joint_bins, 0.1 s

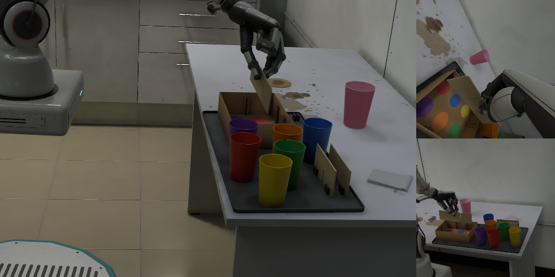R joints -29 24 105 -78 48 49, 667 166 175, 7 -49 -87, 99 11 2, 0, tips 22 57 177, 34 76 178, 9 78 178, -14 60 79, -31 59 72. Torso joints 472. Camera 452 -1637 739, 4 92 -39, 100 -2 6

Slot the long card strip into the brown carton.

128 127 131 126 127 131 0 128 128 128 128 128 128 128 128 128 128 128 128 128 128 128 128
